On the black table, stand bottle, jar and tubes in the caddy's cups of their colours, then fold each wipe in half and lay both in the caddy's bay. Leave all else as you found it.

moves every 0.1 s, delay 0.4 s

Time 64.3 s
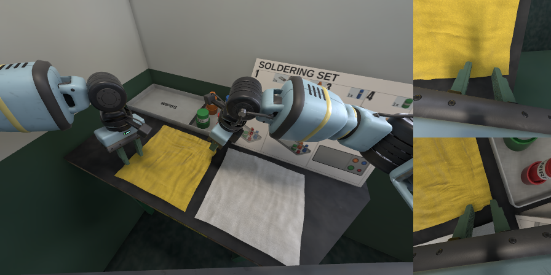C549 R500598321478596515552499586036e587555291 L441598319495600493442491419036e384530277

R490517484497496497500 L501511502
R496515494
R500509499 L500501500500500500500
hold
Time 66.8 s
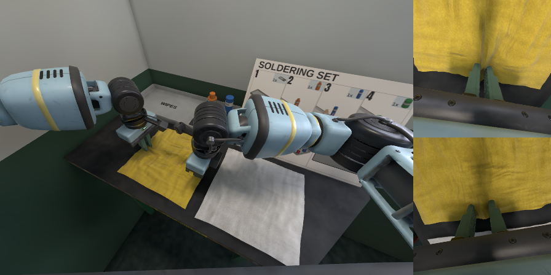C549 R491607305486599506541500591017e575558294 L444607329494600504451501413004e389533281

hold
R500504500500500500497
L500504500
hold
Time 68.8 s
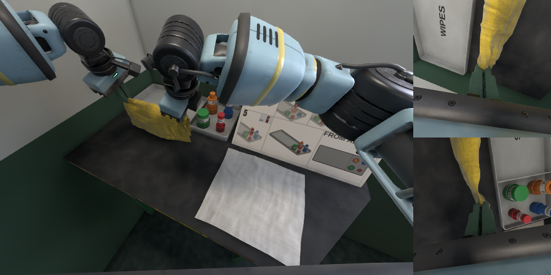C549 R476571336486590541537467587002e558535297 L430571358497593537459533415002e386521276

R510504555516499496500 L512504555516499494500e525516518
R515507555516499495500 L517507554515500494500
R516509553515499494500 L519508553514500494500
R515511547513500494500 L517510548513500494500
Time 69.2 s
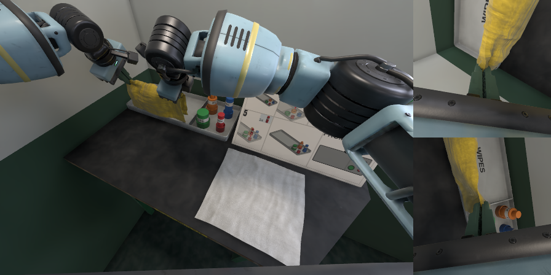C549 R474569359490578562534444576002e551534296 L427569382502581559465556425002e391526281

R513514539511500495500 L514514539512500495500
R507521521507500497500 L508521521508500497500
R501529504 L502528503
R495530492500499501500 L497529492499501499500e488508495
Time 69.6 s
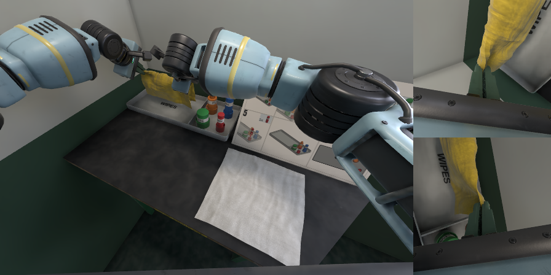C549 R480572382495564577528427562002e547538296 L434572404508567574471572438002e407535289

R493529486498500501500 L494529487496502499500
R493527483495500502500 L493526483494503500500
R492525480493500503500 L492525480492504500500
R492523479492500504500 L490522479490504500500
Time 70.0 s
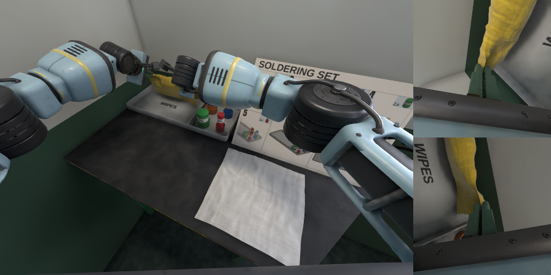C549 R481582386496559580526423558002e546544295 L435582408510562578473577442002e410542291

R491521479492500504500 L491521479490504499500
R491521480492500503500 L491520479490504499500
R491520480492500503500 L491520480490504500500
R492518482493500503500 L492519482491504500500
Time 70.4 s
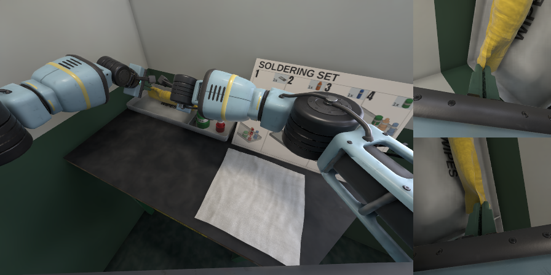C549 R478593378493566575530430565002e547549295 L431593400514570570470570435002e403545288

R494515485494500503500 L493515485493503500500
R496508492 L496508492
hold
R500500500499500500500
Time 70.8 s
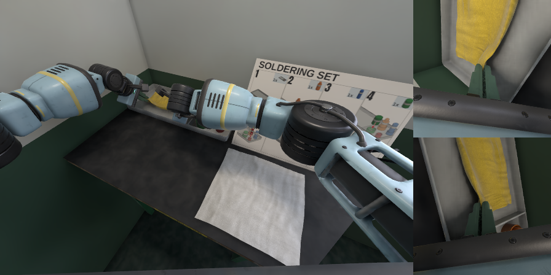C549 R474602369490574567533439572002e547553295 L427602391518579558466561428002e398548286

hold
R500500500500500500500
R500500500501500500512 L500500500500500500512
hold
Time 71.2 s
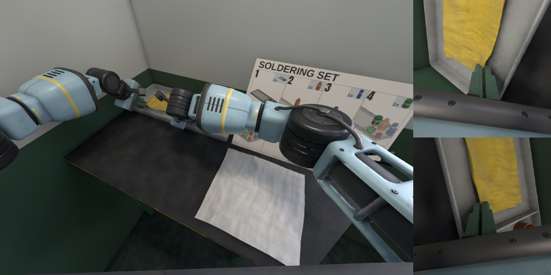C549 R473604367489576564534442574002e547554295 L426604389519581556465558427002e397548285

hold
hold
R500501498 L499499499
R501493493 L498491494
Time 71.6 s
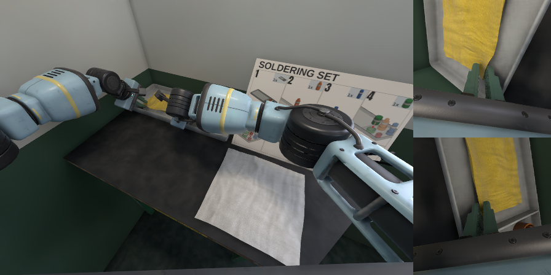C549 R473603367489575565534441573014e547553295 L426604389519581556465558427014e397548285

R502484486 L496481488
R500473482 L493471484e479480490
R500468479499500500522 L494466481499501500522e478477486
R505470471495502499500e510478503 L503469472496502501500e480478486
R513475463490505498500 L514477462492502502500e483480486
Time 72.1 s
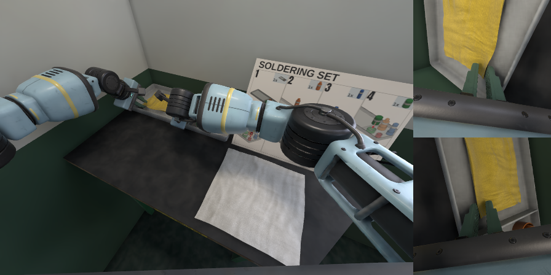C549 R473601365489575565534441574014e550552295 L426601387519581555465558427014e393546283

R521486458486507497500 L525488456490503504500e491482492
R529497456484507497500 L532498454488504505500
R534502455484507497500 L537503456488504504500
R539505455485507497500 L540504457489504504500
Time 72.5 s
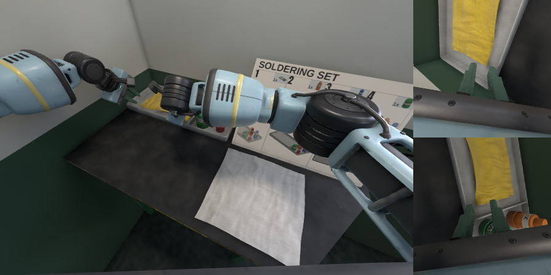C549 R475589354491578562535445576036e555543297 L426588377519583552463555425035e384536277

R541505457486507497500 L541504459490504504500
R542505460487506497500e519503498 L542505461491503503500e515491509
R543506462488505497500 L544506462491502503500
R545507462489505498500 L544506463492502503500
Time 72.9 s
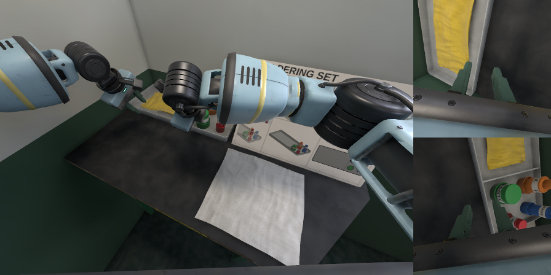C549 R488587335499590544541461582036e566542297 L440587357516592537456540419036e384532277

R546506463490505498500e541494489 L545505464493503502500
R545507463490505498500e540490487 L544505464493503502500
R544506463490505498500 L543505465493502502500e531494514
R545506463489505498500 L544506465493502503500
